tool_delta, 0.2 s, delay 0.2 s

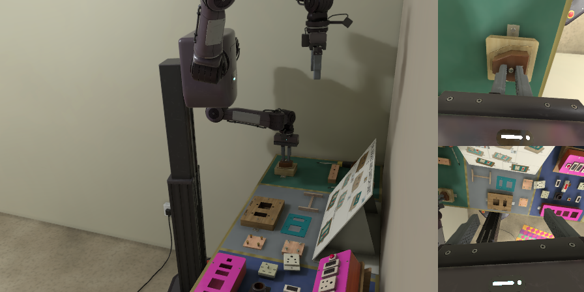R 287 268 1213, 0 100 0, -15 0 -99, 110. L 281 795 1717, 0 100 0, -92 0 38, 14. Base. Camera 870, -2 38 92, 100 6 0

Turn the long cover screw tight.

R500500500500500500500 L500500501500500391500 B500500500
